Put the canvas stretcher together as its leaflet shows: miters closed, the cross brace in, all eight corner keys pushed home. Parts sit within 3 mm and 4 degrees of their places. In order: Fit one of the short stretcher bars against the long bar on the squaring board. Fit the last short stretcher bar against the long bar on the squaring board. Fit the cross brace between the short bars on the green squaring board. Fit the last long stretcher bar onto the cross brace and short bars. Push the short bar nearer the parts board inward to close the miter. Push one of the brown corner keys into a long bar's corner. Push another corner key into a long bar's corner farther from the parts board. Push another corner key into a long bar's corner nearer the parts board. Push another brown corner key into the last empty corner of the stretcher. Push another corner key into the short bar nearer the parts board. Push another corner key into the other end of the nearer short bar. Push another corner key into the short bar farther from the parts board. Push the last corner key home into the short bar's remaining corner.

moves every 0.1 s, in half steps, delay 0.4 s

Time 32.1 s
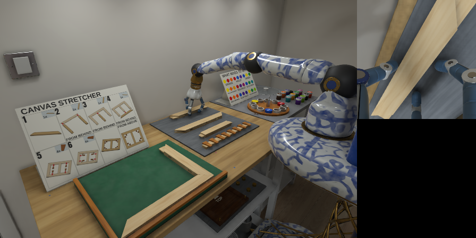C524 R522621552491599510564513424069t500458646i537521646m463521646e584539490

R512502485495500496500
R511500488494500494500
R508500490494500494500
R501502497496500498500
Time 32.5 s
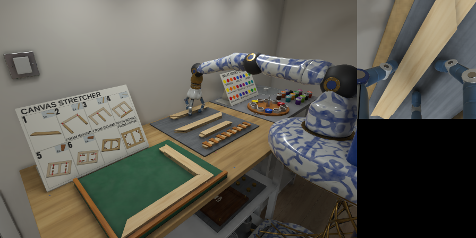C524 R523621550493599508564510424069t500457646i537521646m463521646e584540490

R498500504
R498500504
hold
hold
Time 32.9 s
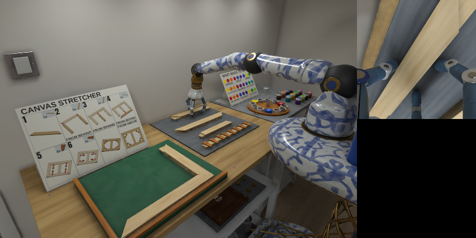C524 R525622548497600504564505423069t500457646i537521646m463521646e584539490

Rt500503500i498499500m502499500
Rt500508500i493496500m507496500
Rt500512500i490494500m510495500
Rt500505500i490494500m510495500
Rt500500499
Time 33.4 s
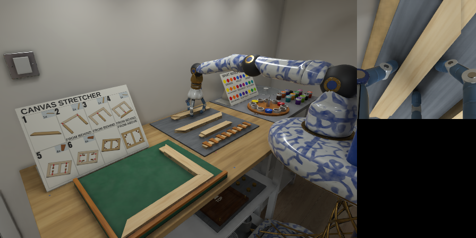C524 R525622548497600503564504423069t500457646i537521646m463521646e582542489

Rt500504498i496496498m502498499
Rt500511497i494495497m505496498
Rt500515496i492493496m508494496
Rt500513497i492492497
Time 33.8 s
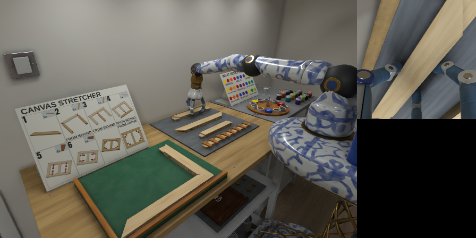C524 R525622548497600503564504423053t500465647i530519647m471517646e582542489

Rt500514497i492490497m508491497
Rm506490497
Rt500513496i494491497
hold
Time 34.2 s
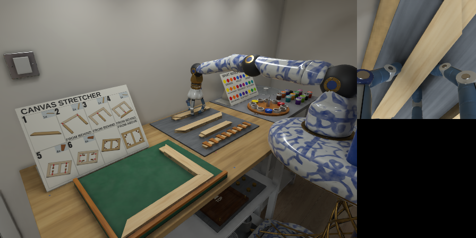C524 R524622548497600503564504423048t500466646i526518645m475516645e582542489

R500496500i495491497m504490497
R502484499
R502468496i496490498m504489497
R501454490500506500500
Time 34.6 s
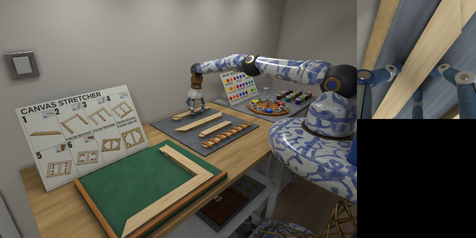C524 R524622548497600503564505423045t500466647i524517645m477516645e582542489

R498444482499516503500
R489442459501538509500
R483446435502562513500i497491498m503490498
R482448418499578517500
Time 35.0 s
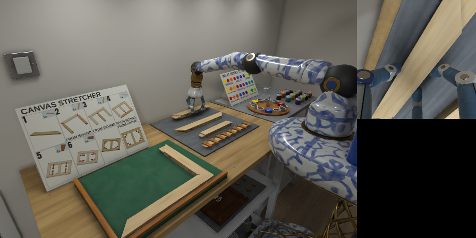C524 R525618548497600504564505423045t500465647i524516645m476515645e583538490

R481452417497586521500
R478458416493590522500i498490498m503490497
R477464415487590521500
R477472419484592520500
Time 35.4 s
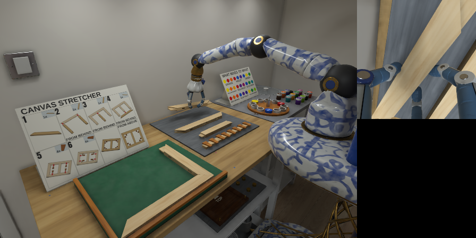C524 R522607540493599507539510409046t500465647i524516645m476515645e590519490

R479478422482594519500
R478486423479594516500t500515496i499490498
R479492425477594516500e478470452
R479496430477594516500e479476454
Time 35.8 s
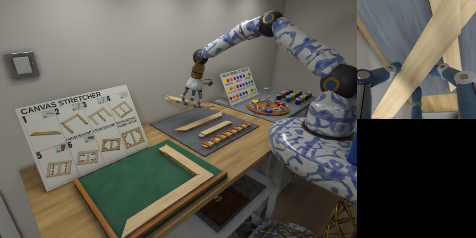C524 R517598522484598513472509404046t500464647i524516645m476514645e592499480

R481498431476594514500
R478498428474596515500
R481498428473596513500
R482498430473596513500
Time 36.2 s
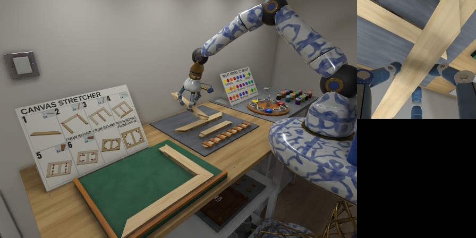C524 R512594505481597514416491447046t500464647i525515645m476514645e587489468

R479500430474596512500
R478500428473594511500
R480502427472592509500
R479500425473594506500
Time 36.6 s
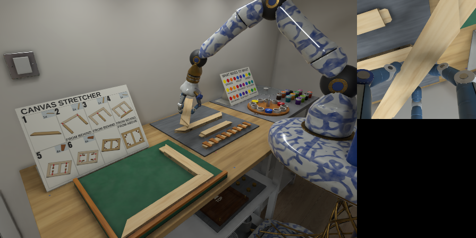C524 R508594490479597512404477518046t500464647i525515645m476514645e582484457

R478500423472592502500
R478502421473590499500
R477504422476588497500
R476506420478586493500
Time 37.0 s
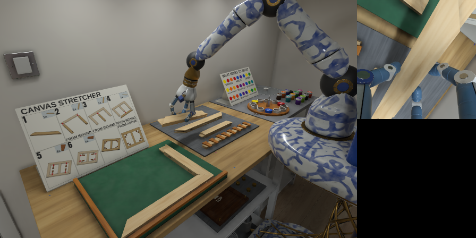C524 R503594474479597509444480580046t500464647i525515645m476514645e577482444

R477506419479582490500
R477506422481578486500
R478506428483572485500
R483506446488554489500
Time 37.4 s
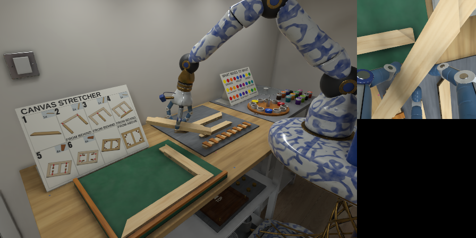C524 R498595457483599505510497599046t500464647i525515645m476514645e571484431

R491502468493532493500
R497500485498516497500
hold
hold
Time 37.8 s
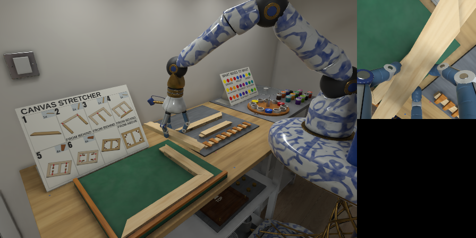C524 R493596440494600499564505576046t500464647i525515645m476514645e564490420

hold
hold
hold
R500498500 B500503500
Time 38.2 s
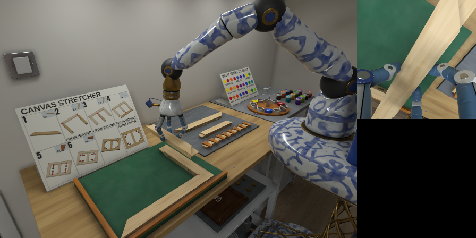C524 R492596435497600497576504565046t500464647i525515645m476514645e562492417

B500509500
B499515500
B499521500
B499527500
B498532500
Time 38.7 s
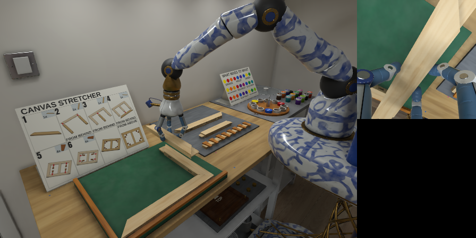C524 R492596435497600497576504565046t500464647i525515645m476514645e562492417

B498536500
B498539500
B498543500
Rt500516495i499491498m502491498 B498544500
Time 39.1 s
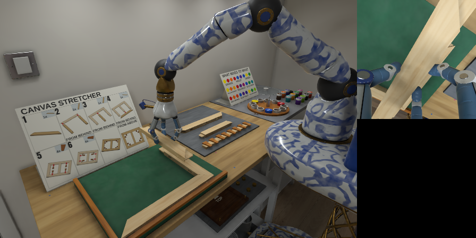C524 R485596429497600497576504565046t500464647i525515645m476514645e556492411

B497545500
B497545500
B498544500
B498543501
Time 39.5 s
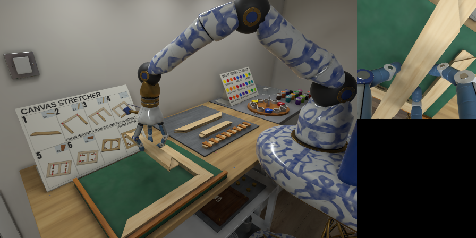C524 R473596417497600497576504565046t500464647i525515645m476514645e543492399

B498540501
B498536500
B498531500
B498527500
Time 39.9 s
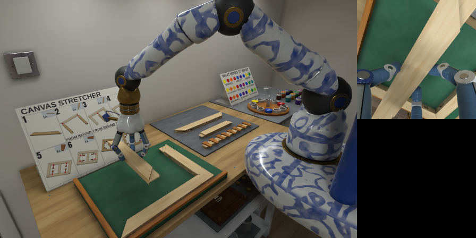C524 R459596403497600497576504565046t500464647i525515645m476514645e529492386

B499522500
B499516500
B500509500
hold
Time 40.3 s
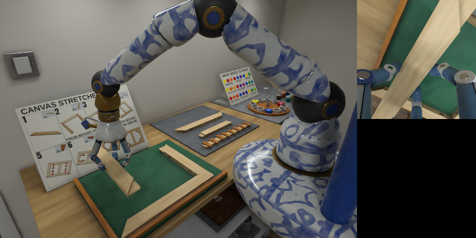C524 R447596392497600497575504565046t500464647i525515645m476514645e518492374

hold
hold
hold
R500512500
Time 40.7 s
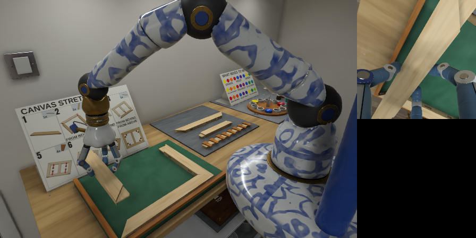C524 R442596387497600498575504565046t500464647i525515645m476514645e512492369

R498526501
R496546501
R497558499500502500500
R498550501
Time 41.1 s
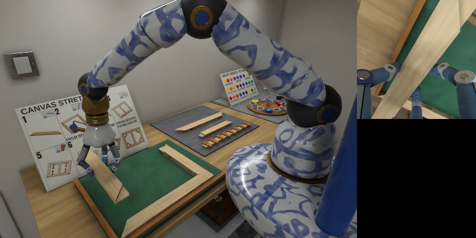C524 R442596387497600497575504565046t500464647i525515645m476514645e512492369

R500534500
R500516500
hold
hold
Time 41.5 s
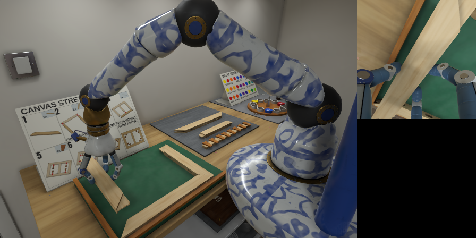C524 R441606387497600497576504565046t500464647i525515645m476514645e509497370

R503512508500498500500
R503524515
R501528512
R499528503
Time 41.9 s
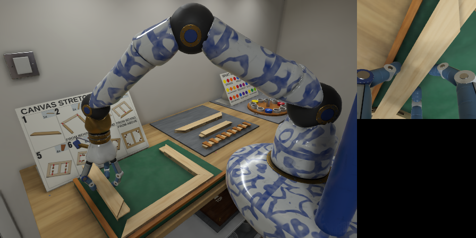C524 R441610387497600497576504565046t500464647i525515645m476514645e507499370

R500522500
R500514500
R500506500
R500504500t500512497i498495499m503495499
